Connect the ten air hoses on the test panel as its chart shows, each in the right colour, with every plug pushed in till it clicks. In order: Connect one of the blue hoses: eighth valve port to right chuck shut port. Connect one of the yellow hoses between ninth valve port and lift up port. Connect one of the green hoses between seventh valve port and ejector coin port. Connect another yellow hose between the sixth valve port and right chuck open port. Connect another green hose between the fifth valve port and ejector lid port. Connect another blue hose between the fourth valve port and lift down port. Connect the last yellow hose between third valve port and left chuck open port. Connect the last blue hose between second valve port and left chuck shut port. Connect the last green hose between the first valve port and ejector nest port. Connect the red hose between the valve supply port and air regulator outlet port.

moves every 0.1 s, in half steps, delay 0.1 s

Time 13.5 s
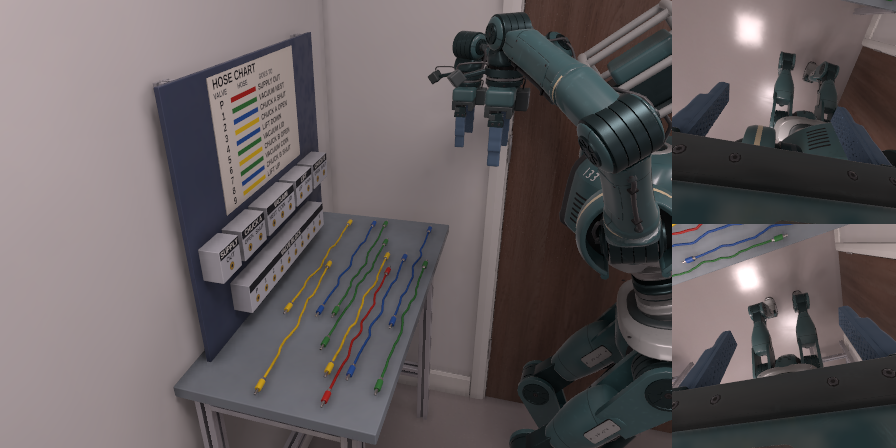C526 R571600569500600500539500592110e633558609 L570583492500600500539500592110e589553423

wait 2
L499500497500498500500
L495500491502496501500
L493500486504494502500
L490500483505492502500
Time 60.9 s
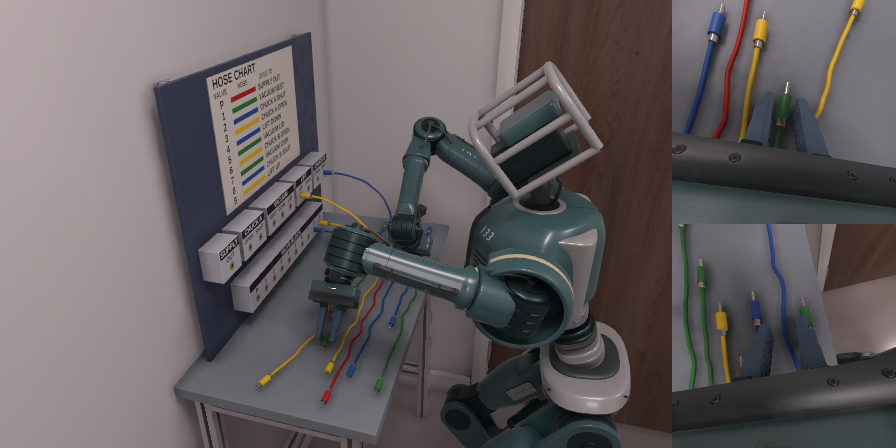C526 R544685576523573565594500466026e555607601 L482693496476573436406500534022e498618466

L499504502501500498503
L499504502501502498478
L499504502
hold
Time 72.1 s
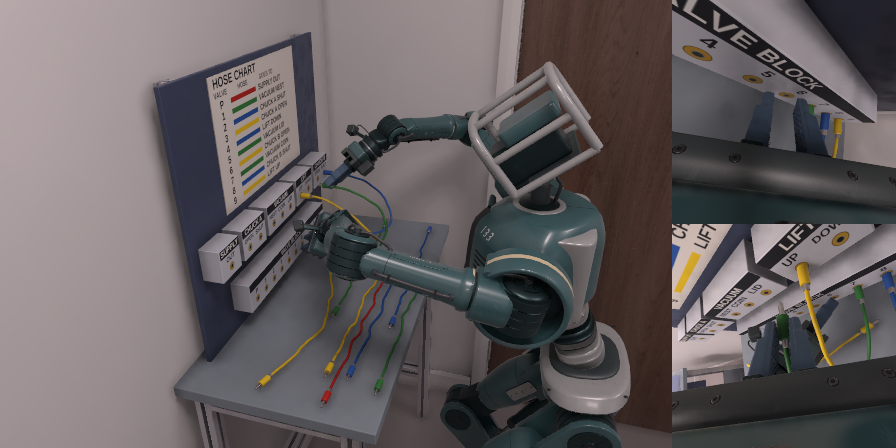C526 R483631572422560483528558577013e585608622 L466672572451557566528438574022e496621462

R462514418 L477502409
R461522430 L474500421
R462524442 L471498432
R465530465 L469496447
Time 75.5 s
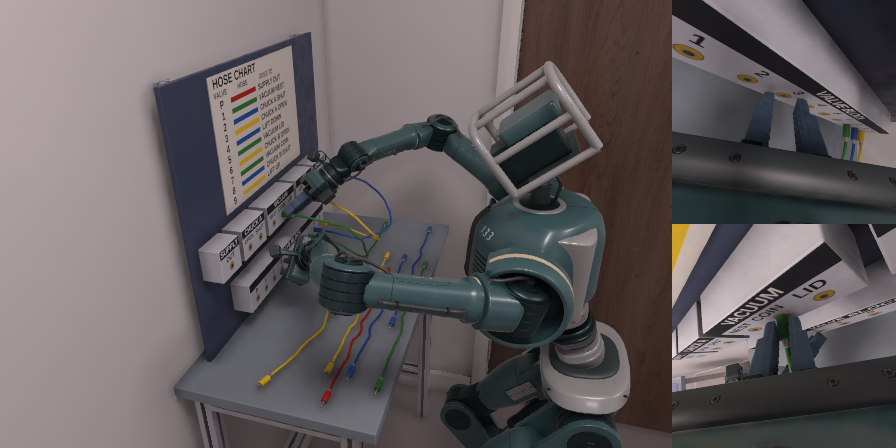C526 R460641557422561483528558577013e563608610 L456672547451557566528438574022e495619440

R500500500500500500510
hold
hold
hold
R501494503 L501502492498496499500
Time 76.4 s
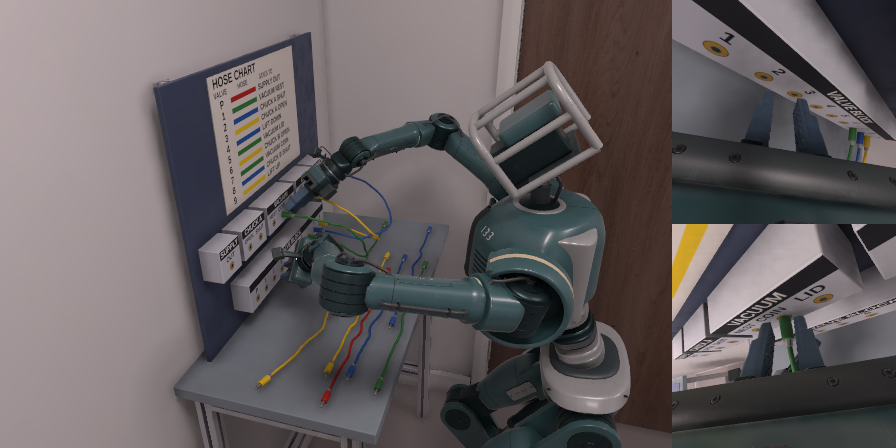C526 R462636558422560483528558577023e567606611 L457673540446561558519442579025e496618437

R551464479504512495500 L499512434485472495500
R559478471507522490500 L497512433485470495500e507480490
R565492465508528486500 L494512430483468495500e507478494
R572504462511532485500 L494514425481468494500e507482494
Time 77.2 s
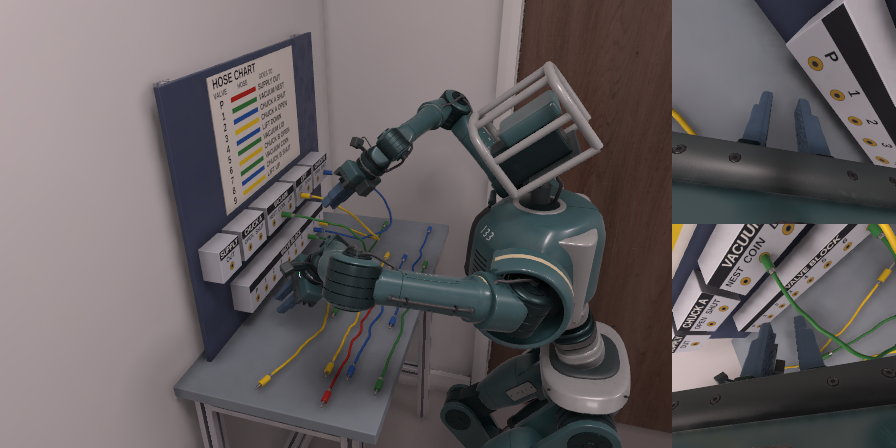C526 R490632544432572517561543566026e568585595 L454679509435575512475464590025e498612433

R577546455512534483500 L491512422483466495500
R572552460511534485500 L492512424483468495500
R568558464511534485500 L492512424481466494500
R559564471509534484500 L493510427481468494500
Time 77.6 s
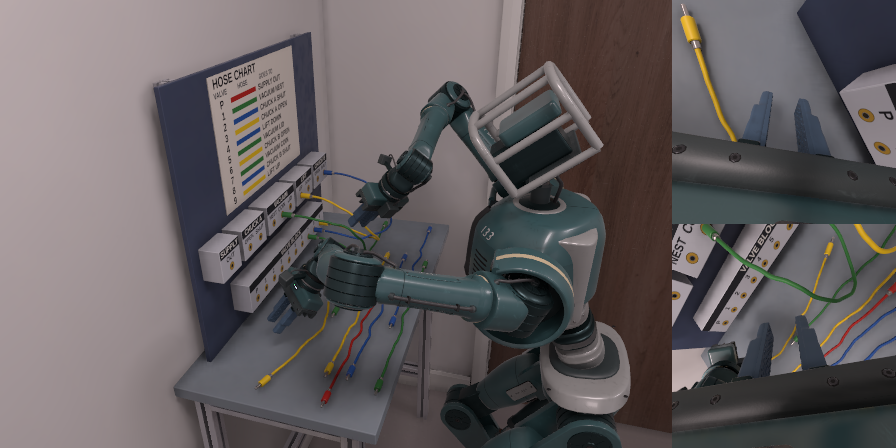C526 R506642535448576538581530551026e561580578 L453681493438578487453477585025e498611432

R550572481510536482500 L494512430483468495500
R538578488510534482500 L494510434485470495500
R525586498511534485500e455532439 L494508438485470495500
R514592513511534485500e454542451 L495508443485472495500
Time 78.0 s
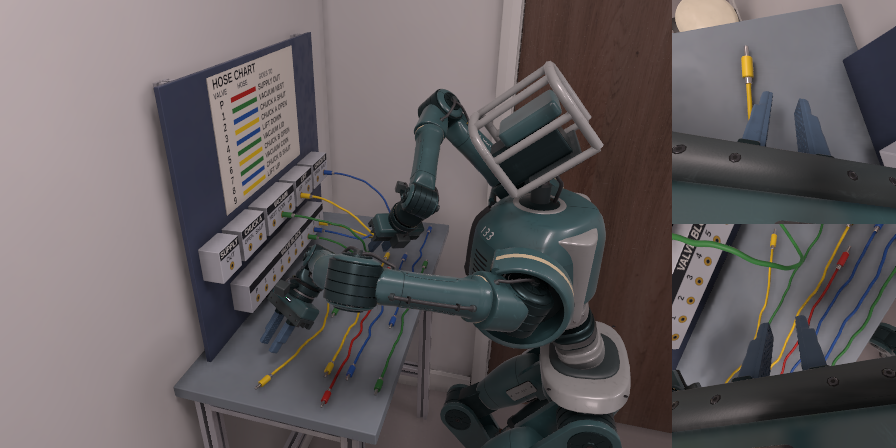C526 R516658531469578555594516531026e552584564 L451683478447577464433489574025e498612432

R501592527509534484500e453552468 L495508447486476496500
R490590542509534484500 L496506455488480497500
R482586556508530486500 L497504462488482497500
R480572555507524488500 L499502473493486497500
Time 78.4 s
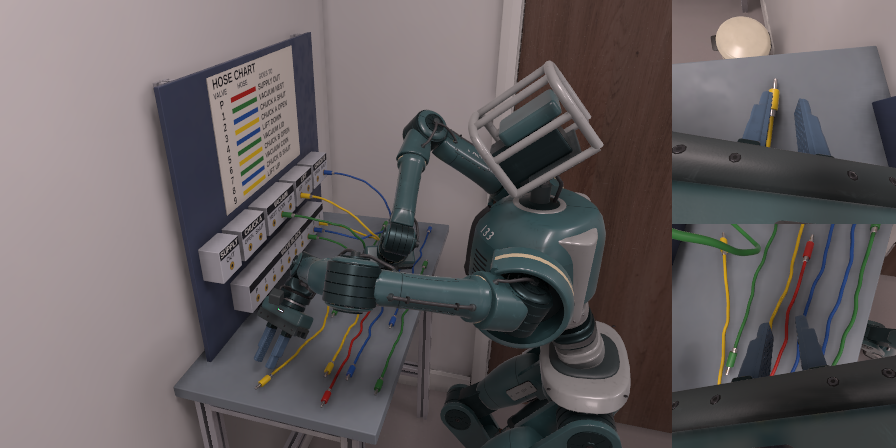C526 R516677538493575566600504506026e542597560 L450685467457574448421498562025e498614433

R488538532504512495500 L499502488496494498500
hold
R501498498500500500500
hold
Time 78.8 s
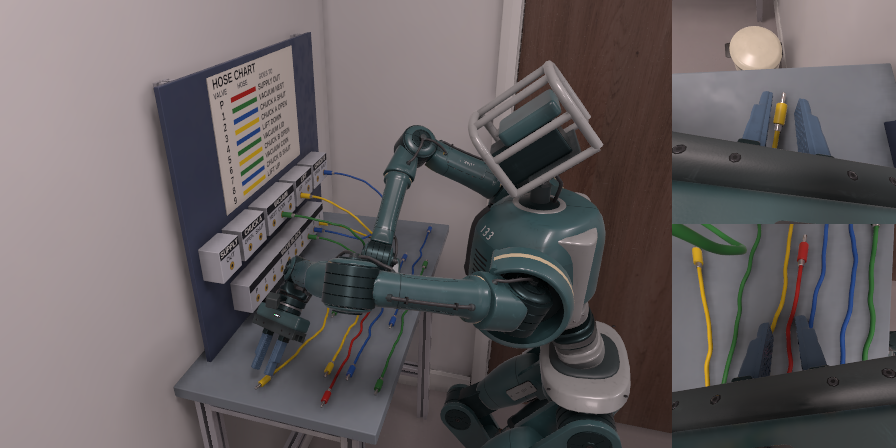C526 R514684544501573568600500498026e540600561 L450685465460573444419500558025e497614433

hold
hold
L504516506
L507532510
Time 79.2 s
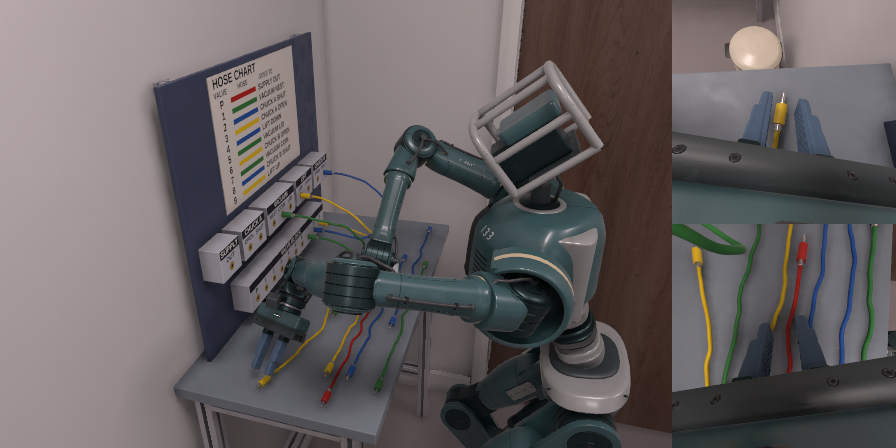C526 R514684543502573568600499498026e540600561 L450686465460573445419500558025e497615433

L505538509
L501532503
L500518500
hold
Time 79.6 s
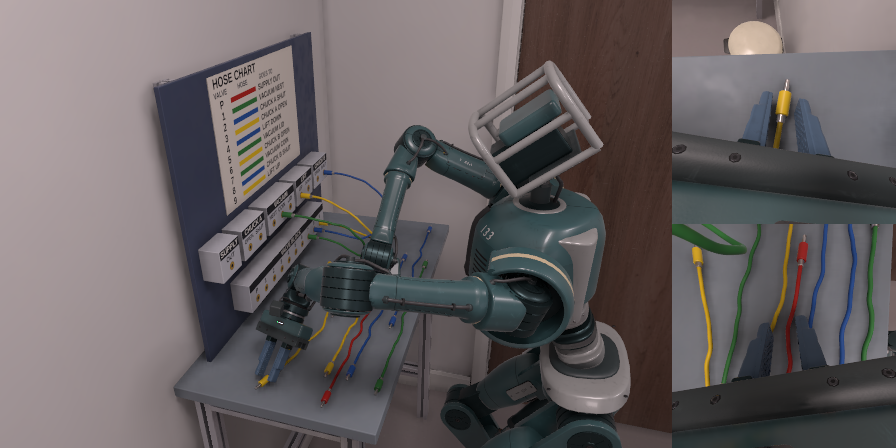C526 R514684543502573568600499498026e540600561 L451693466460573444419500558025e496618435

L500500500
L500500500500500500475
hold
hold
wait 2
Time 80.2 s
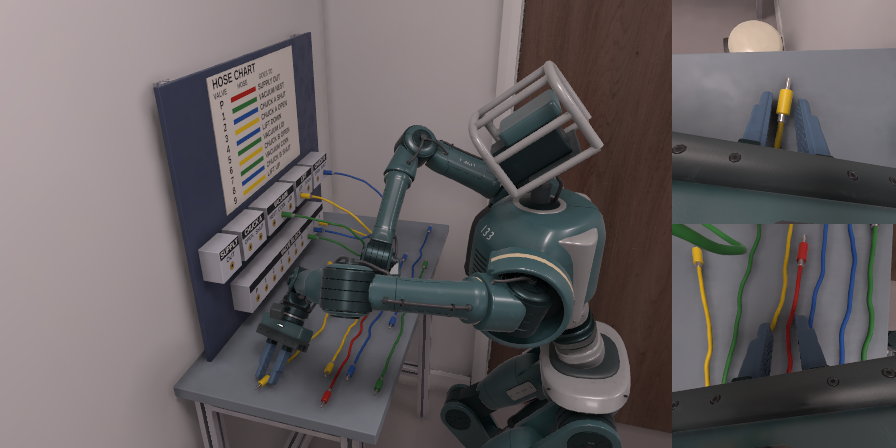C526 R514684543502573568600499498026e540600561 L451693466460573444419500558016e496618435

hold
hold
hold
R495502498 L499498497
R470510483 L496488485500498500500
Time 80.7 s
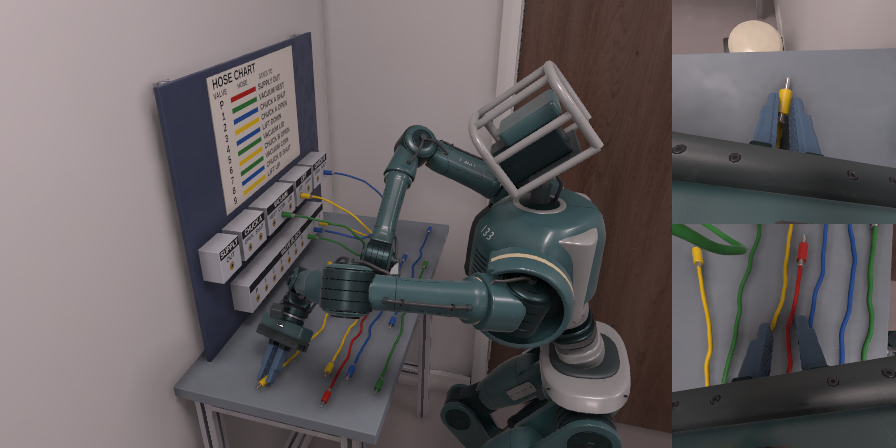C526 R513684543502573568600500498026e540601561 L451693466460573444419500558012e496618435

R443520471 L492476468500494500500
R427514477 L480478441500484500500
R424502493e486538483 L470486419500478500500
R423492512e486538502 L463492405500474500500e510524448
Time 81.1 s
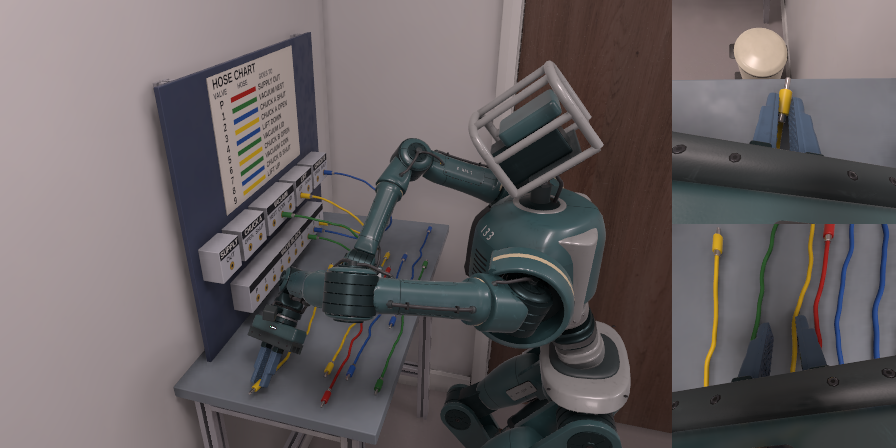C526 R499687539502573568600499498026e536609555 L447689455466573441413500550012e498617428

R423488527 L461494404500474500500e509528449
R423490545 L465498415500476500500
R428496555 L474498434499482502500
R434506565e492534523 L486498463497490501500
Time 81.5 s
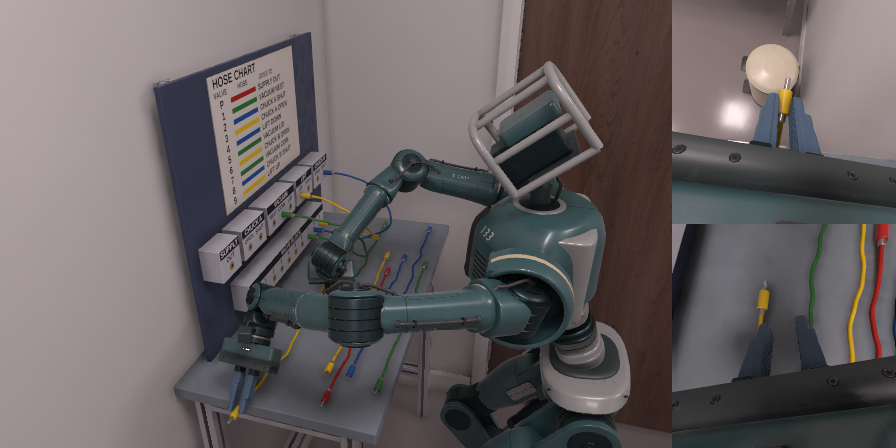C526 R483685548502573568600499498026e534615556 L439688437477573436406500534012e499621420

R444512563e492538527
R466510542 L499500502500500500500
hold
hold
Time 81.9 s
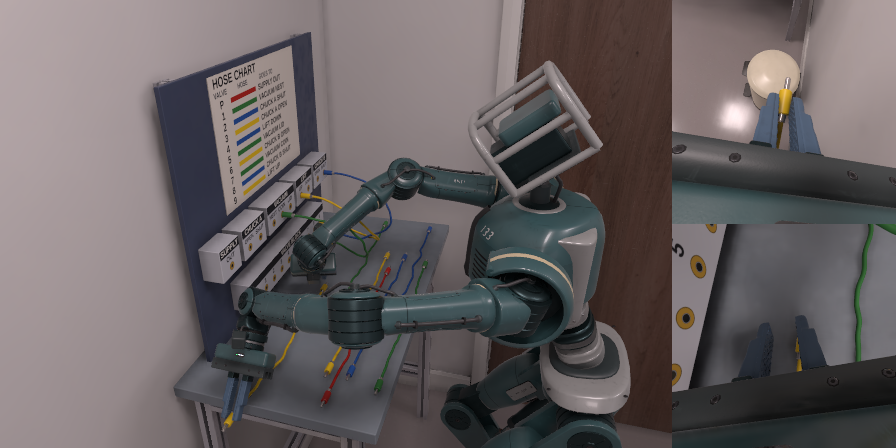C526 R476687557502573568600499498026e533620559 L439688436477573436406500533012e499621420

R500500500499500502500
L500500500
R503502497
R516514489500502500500
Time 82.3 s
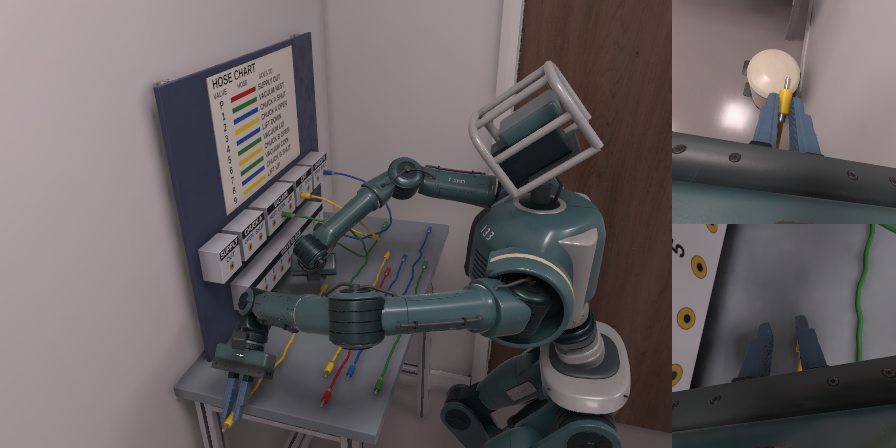C526 R476687557501573568600500498026e533620560 L439688436477573436406500533012e499621420

R528530482500506500500
R524538486
R509536495
R500520500
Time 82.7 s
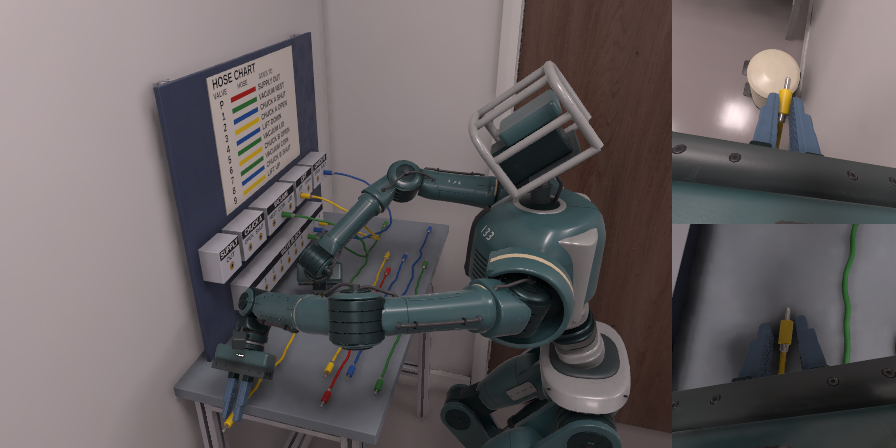C526 R480694554503573568600500495026e532623559 L439688436477573436406500533012e499621420

hold
R500502500
R500502500499500502474
hold
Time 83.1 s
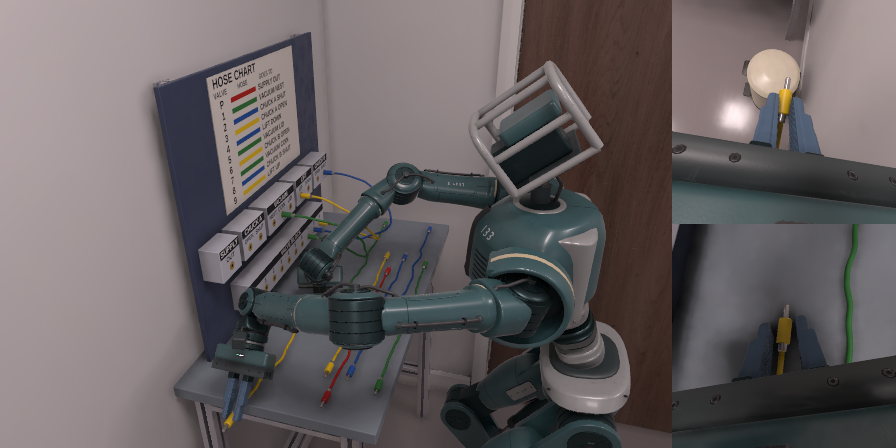C526 R480694554503573568600500495021e532623559 L439688436477573436406500533012e499621420

hold
hold
hold
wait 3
R501482498 L493474506504512502500
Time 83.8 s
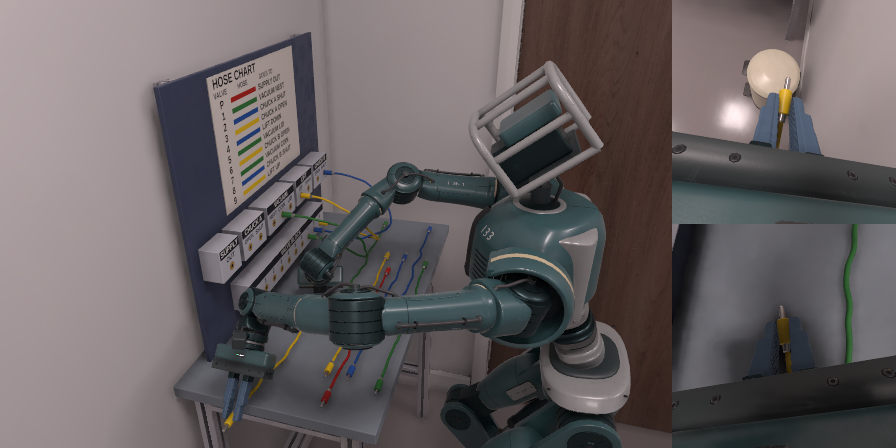C526 R480694554503573568600501495013e532623559 L439688436477573436406500533012e499621420

R505458498 L486450511509524504500
R510434498 L484434512513530506500
R513428490 L482434512511532505500
R519440456501498498500 L481434513513534506500
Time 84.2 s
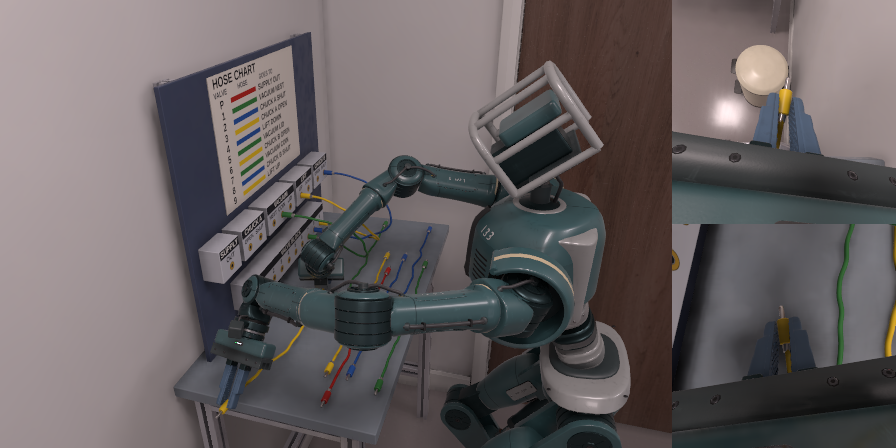C526 R481684554502573568600501495013e534615561 L436677438465576446413494549012e504616412

R528454423501494498500 L483440514513536506500
R545464408500490500500 L489450521513536506500
R560468417500488500500 L496462533513534506500
R575468433500484500500 L504472550512536507500
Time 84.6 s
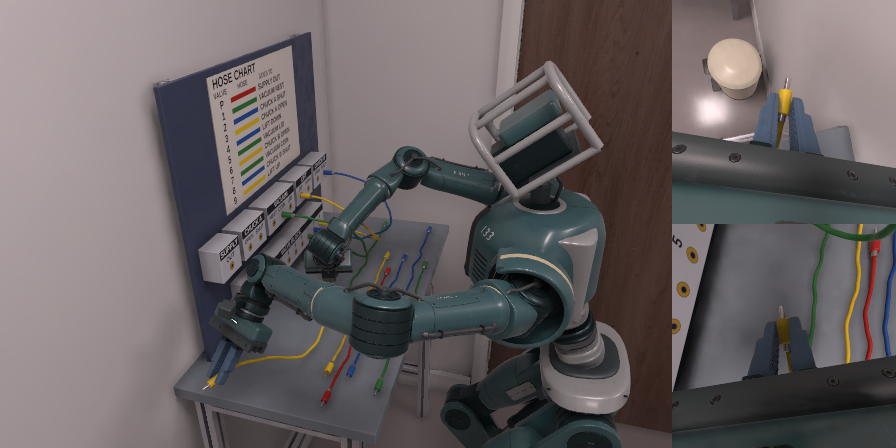C526 R489675538499573568600501501013e536609554 L433666442449579464429486569012e509614404

R586466444499482502500 L512482562514536508500
R592464464499480502500e527442512 L518492573515536506500
R594462485498476499500e542424514 L523498582513536506500
R584458508498474499500e548424530 L527506588513536506500
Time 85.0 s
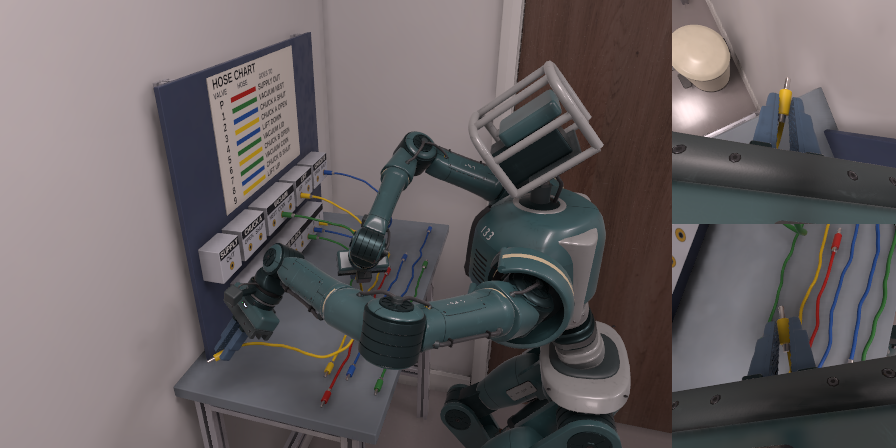C526 R507667527488573567599502516013e542596555 L436662456439578487450475583012e511614401

R571454527499474502500e556424542 L531508594515536506500
R551452549499472502500e563428556 L533512600514536504500
R534452561498470499500e565444577 L536514603513536506500
R518450573498470499500e563464600 L536516607515536506500e484502521
